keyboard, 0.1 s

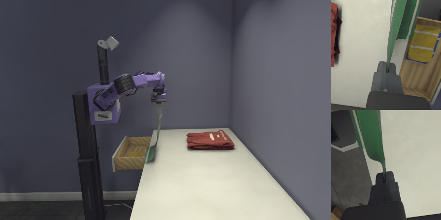R -50 307 1367, 0 100 4, 100 0 -2, 2. L -45 308 1633, 0 100 -5, -100 0 2, 2. Base. Camera 1456, -1 21 98, 100 3 0

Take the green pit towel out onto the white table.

R> d6 f6 x2 L> d6 f6 s1 x2
